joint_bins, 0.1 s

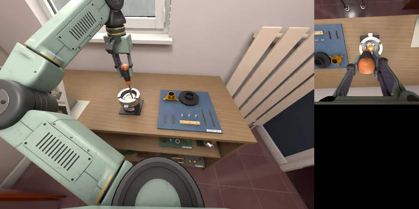R joints -69 110 64 92 67 114 154, 665 149 265, 0 0 -100, 12 99 0, 31. Torso joints 594. Base. Camera 235 1 522, 67 1 -74, 1 -100 0

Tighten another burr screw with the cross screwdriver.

128 128 128 128 128 128 128 46 128 128 128 128
